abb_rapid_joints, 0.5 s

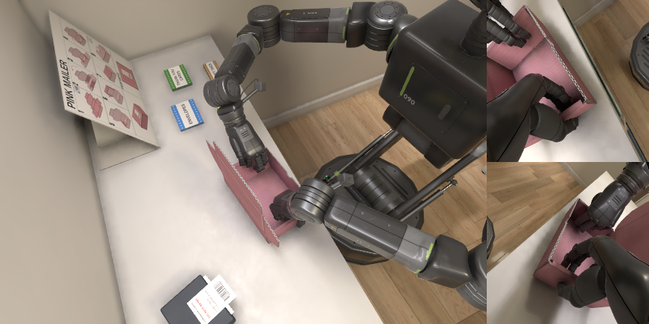R joints 86 50 -74 91 113 -71 -56, 507 -168 41, 0 6 -100, -2 100 6, 21, tips 16 31 123, 23 67 125, 7 67 124, -10 41 61, -21 40 55. L joints 102 22 -96 86 101 -69 -28, 506 33 18, 1 33 -94, 0 94 33, 5, tips 16 -35 124, 23 -55 123, 6 -56 123, -10 -43 56, -22 -42 51. Torso joints 182. Base. Camera 731 202 781, -23 -45 -86, -85 52 -5
T_ROB_R: MoveAbsJ [85.7,49.7,-73.9,91.2,113.3,-70.7,-55.5], vmax, fine, tool0;
T_ROB_R: g_MoveTo 20.9;
T_ROB_R: Set_thumb [15.7,31.3,123.0];
T_ROB_R: Set_index [23.4,67.1,124.8];
T_ROB_R: Set_middle [6.6,67.3,124.2];
T_ROB_R: Set_ring [-9.9,41.1,60.8];
T_ROB_R: Set_little [-21.4,40.1,55.0];
T_ROB_L: MoveAbsJ [101.7,22.4,-96.2,86.3,100.6,-68.9,-28.5], vmax, fine, tool0;
T_ROB_L: g_MoveTo 4.9;
T_ROB_L: Set_thumb [15.6,-35.2,123.9];
T_ROB_L: Set_index [22.8,-54.8,123.4];
T_ROB_L: Set_middle [6.4,-55.5,122.6];
T_ROB_L: Set_ring [-10.4,-43.1,55.7];
T_ROB_L: Set_little [-21.9,-41.5,51.4];
Set_torso [182.2];
Set_base [0.0,0.0,0.0];

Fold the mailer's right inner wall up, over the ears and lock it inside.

T_ROB_R: MoveAbsJ [76.3,52.8,-66.5,87.2,126.5,-68.0,-69.1], vmax, fine, tool0;
T_ROB_R: g_MoveTo 0.2;
T_ROB_R: Set_thumb [15.6,47.7,118.3];
T_ROB_R: Set_index [22.2,56.1,122.4];
T_ROB_R: Set_middle [6.2,57.9,121.6];
T_ROB_R: Set_ring [-9.8,42.4,58.1];
T_ROB_R: Set_little [-21.5,40.6,53.7];
T_ROB_L: MoveAbsJ [101.7,21.9,-96.6,86.0,100.4,-69.3,-28.3], vmax, fine, tool0;
T_ROB_L: g_MoveTo 0.0;
T_ROB_L: Set_thumb [18.0,-64.1,112.0];
T_ROB_L: Set_index [21.0,-44.3,119.5];
T_ROB_L: Set_middle [5.7,-48.4,118.9];
T_ROB_L: Set_ring [-10.6,-42.8,56.1];
T_ROB_L: Set_little [-21.1,-41.0,51.8];
Set_base [-0.1,0.0,0.0];
